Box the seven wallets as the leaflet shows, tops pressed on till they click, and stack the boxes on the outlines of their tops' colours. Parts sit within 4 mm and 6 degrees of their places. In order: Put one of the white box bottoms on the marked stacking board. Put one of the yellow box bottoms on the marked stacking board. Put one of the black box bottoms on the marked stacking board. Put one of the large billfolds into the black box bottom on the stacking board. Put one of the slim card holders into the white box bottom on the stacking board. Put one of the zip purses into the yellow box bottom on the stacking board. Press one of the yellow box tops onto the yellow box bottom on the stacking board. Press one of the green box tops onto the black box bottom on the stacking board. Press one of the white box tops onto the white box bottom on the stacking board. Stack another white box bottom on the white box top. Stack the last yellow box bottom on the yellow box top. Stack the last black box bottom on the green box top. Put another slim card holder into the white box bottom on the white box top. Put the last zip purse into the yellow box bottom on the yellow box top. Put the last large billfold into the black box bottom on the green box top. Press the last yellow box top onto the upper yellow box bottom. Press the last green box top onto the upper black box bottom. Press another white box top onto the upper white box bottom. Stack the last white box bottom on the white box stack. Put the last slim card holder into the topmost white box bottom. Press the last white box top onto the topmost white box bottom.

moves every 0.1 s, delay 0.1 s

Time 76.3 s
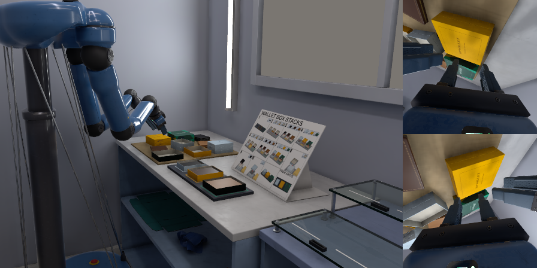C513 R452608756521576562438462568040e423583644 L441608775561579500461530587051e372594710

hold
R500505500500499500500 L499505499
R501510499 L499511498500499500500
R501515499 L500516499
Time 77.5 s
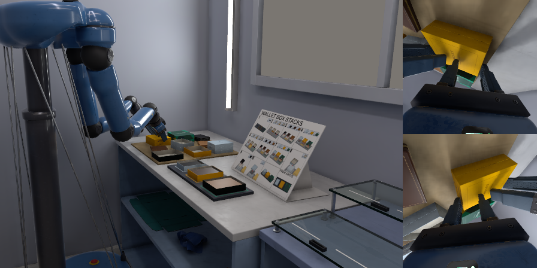C513 R452617756521576562437462568041e422583643 L441617773561579501461530587052e370594706

R498489503 L502490497
R498485503 L502487497
R498484502 L501486497
R498489502 L501491497
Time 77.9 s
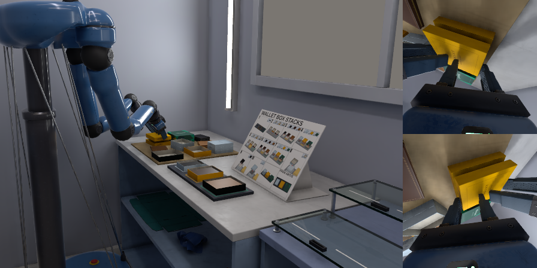C513 R452614757521576561437463568041e422582644 L442613773561579501460530587052e370594707

L502497497
hold
hold
R498494502 L501496497
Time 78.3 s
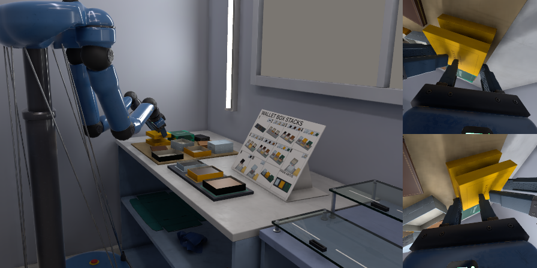C513 R452611757521576561437463568041e423582644 L442610773561579501460530587052e371594707

R498489501 L502491496
R501483496502500500500 L505485491499502500500
R505481487502502500500 L509482483499504500500
R509485474501506501500 L515485470499507499500
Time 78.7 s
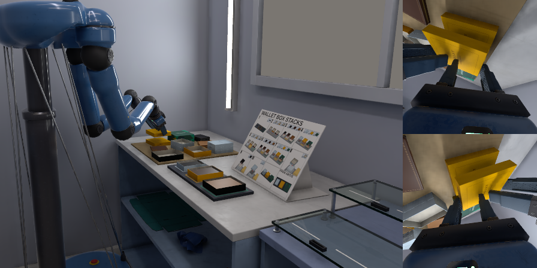C513 R452607756522576561437463568041e423582644 L442607772561579501461529587052e371594708

R513490462501509501500 L521491459499509499500
R516495456502511501500 L525496453498512499500
R516498454502512500500 L526499451498514500500
R516500454501514500500 L526500451498515500500
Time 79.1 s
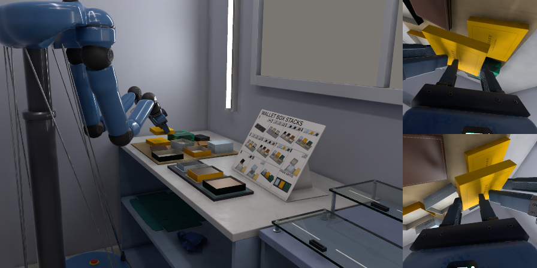C513 R459603740529576559446462575041e422588634 L451603758561579493472529591052e372594706

R516500454501516500500 L526501451498516499500
R515500455501516500500 L526501451498517499500
R514500457501516500500 L526501452498518500500
R514500458501517501500 L525501452499518500500
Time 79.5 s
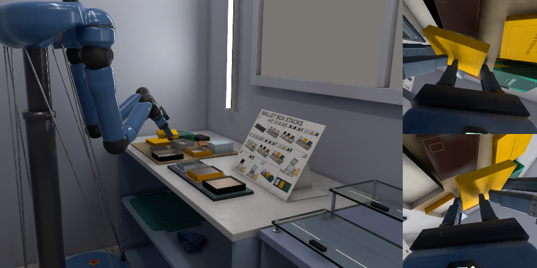C513 R466603719541576551464462585041e419592620 L462603738557579480492529595052e375594704

R514500459501517500500 L524501453498518499500
R513500461501517500500 L523501454498518499500
R513500462502517500500 L523500454498518500500
R513500462502517499500 L523500454498518500500
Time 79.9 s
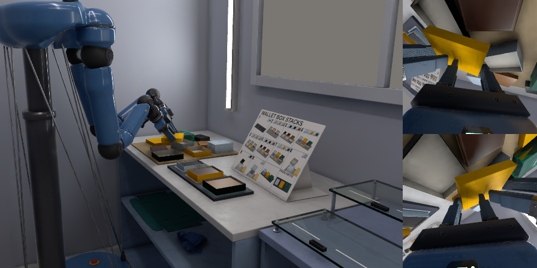C513 R472604701552576538487463592041e417594611 L473603720551580466517529594053e382593704

R513499462501517499500 L522501454498518500500
R514499462501517500500 L522501453498518500500
R514500463501517500500 L522501453498517500500
R514500462501517499500 L522501452498517501500
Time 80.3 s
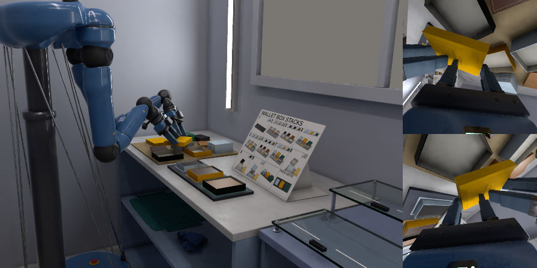C513 R478604683560576524511463592041e415595603 L484604702540580455540529587052e392590704

R515500462502516499500 L521501451499517501500
R516500461502516499500 L521500450499517500500
R516500461501516499500 L520500450498516500500
R516500462501515499500 L520501451498515501500
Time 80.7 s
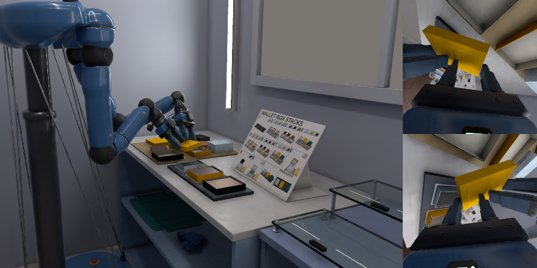C513 R484605666564576509533462587041e412595598 L495604682528580447560529574053e404585701

R517499463501514499500 L519501451499515501500
R517499462501512499500 L519501451499514501500
R517500463501511498500 L517501453498512501500
R516500467501509498500 L514501459498509501500
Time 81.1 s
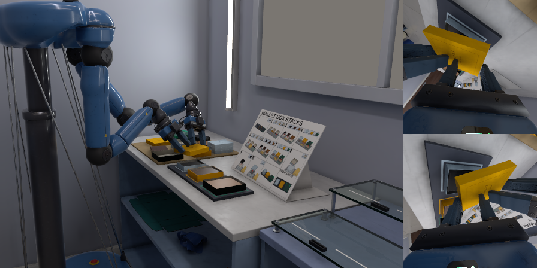C513 R491605649564576495550463578041e410595595 L505605663516580442574529560052e418577695

R514500473501507498500 L511501465499507501500
R511500481501505498500 L508501473499505501500
R508500488501503499500 L505502481499504501500
R505499494 L501502489
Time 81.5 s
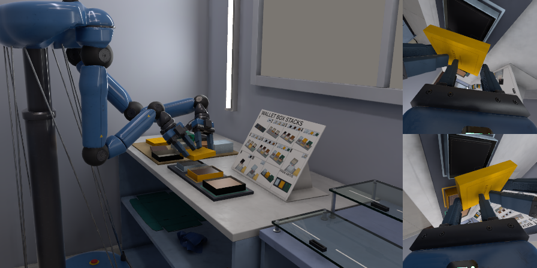C513 R497606637564576488558462572041e407595593 L511605649510579440580530552052e427570690

R504499498 L498501494
hold
hold
hold
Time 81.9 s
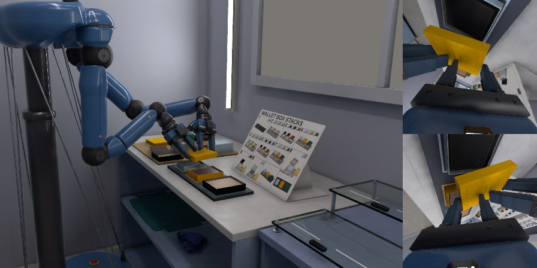C513 R498606635563576487559463571041e407595593 L512606647509579440581529551052e428568689

hold
B501500498
R502499502501500498500 B502500495
B503500493
B504500491
